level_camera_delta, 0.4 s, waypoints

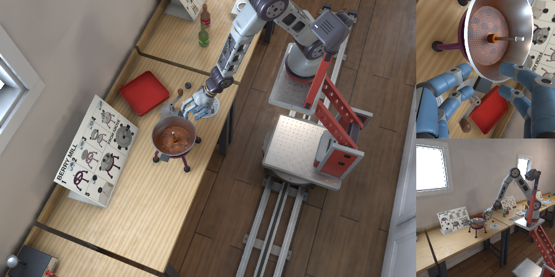R -114 1488 818, -55 80 -24, -77 -60 -23, 37, tips 18 -27 147, 18 26 146, -18 26 147, -18 -26 146. Base. Camera 1703, -2 91 42, 100 2 0

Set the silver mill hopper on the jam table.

R519507471501484512501i500500500m500500499r500500500 B500500500
